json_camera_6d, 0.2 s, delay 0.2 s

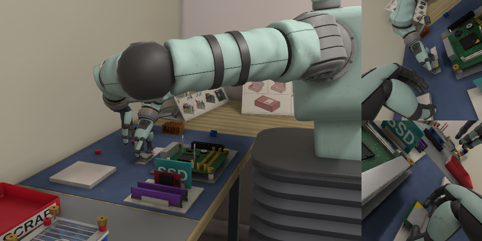R -112 113 1201, 0 97 25, -41 23 -88, 23, tips 13 15 90, 14 64 91, 5 36 59. L -140 44 1012, 1 96 27, 6 27 -96, 28, tips 13 -19 105, 20 -60 106, 6 -59 105. Base. Camera 449, 0 -96 -27
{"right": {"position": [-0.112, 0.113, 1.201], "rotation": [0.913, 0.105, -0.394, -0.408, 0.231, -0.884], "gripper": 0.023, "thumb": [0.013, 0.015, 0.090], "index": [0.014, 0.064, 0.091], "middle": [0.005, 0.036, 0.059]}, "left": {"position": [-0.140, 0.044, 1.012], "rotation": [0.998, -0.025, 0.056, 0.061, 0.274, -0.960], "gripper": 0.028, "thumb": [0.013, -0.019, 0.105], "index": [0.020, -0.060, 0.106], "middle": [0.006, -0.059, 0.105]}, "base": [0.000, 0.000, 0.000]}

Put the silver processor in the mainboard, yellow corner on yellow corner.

{"right": {"position": [-0.112, 0.111, 1.201], "rotation": [0.913, 0.104, -0.394, -0.408, 0.231, -0.883], "gripper": 0.008, "thumb": [0.013, 0.018, 0.090], "index": [0.014, 0.060, 0.090], "middle": [0.005, 0.036, 0.058]}, "left": {"position": [-0.140, 0.044, 1.012], "rotation": [0.998, -0.025, 0.056, 0.061, 0.273, -0.960], "gripper": 0.028, "thumb": [0.013, -0.018, 0.105], "index": [0.020, -0.060, 0.106], "middle": [0.006, -0.059, 0.105]}, "base": [0.000, 0.000, 0.000]}
